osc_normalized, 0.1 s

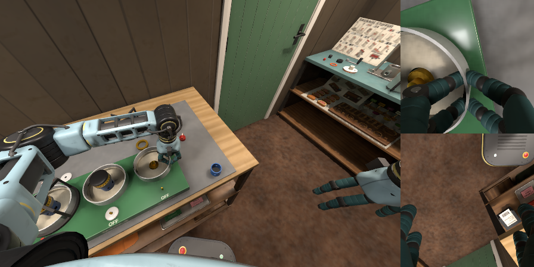R 274 -349 219, -1 0 -100, 0 100 0, 112, tips 19 -66 131, 19 66 131, -19 66 131, -19 -66 131. L 422 168 77, -4 10 -99, 32 -94 -11, 0, tips 19 5 130, 19 -8 130, -19 -6 131, -19 6 130. Base. Camera 129 8 612, 63 7 -77, 11 -99 0

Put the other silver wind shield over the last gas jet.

[0.000, 0.000, 0.000, 0.000, 0.000, 0.000, -1.00, 0.000, 0.000, 0.000, 0.000, 0.000, 0.000, 0.000, 0.000, 0.000, 0.000, 0.000, 0.000, 0.000, 0.000, 0.000, 0.000, 0.000, 0.000, 1.00, 0.005, 0.119, 0.088, 0.000, -0.162, 0.159, 0.000, -0.162, 0.168, 0.000, 0.157, 0.158, 0.000, 0.000, 0.000]
